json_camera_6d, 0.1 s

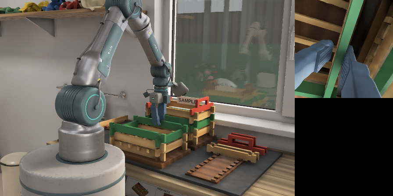R 60 116 1506, -1 98 19, 60 -15 78, 20. Base. Camera 526, 1 -98 -18
{"arm": {"position": [0.060, 0.116, 1.506], "rotation": [-0.796, -0.119, 0.593, 0.605, -0.148, 0.783], "gripper": 0.020}, "base": [0.000, 0.000, 0.000]}

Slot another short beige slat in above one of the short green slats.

{"arm": {"position": [0.061, 0.102, 1.504], "rotation": [-0.796, -0.120, 0.593, 0.605, -0.148, 0.782], "gripper": 0.020}, "base": [0.000, 0.000, 0.000]}
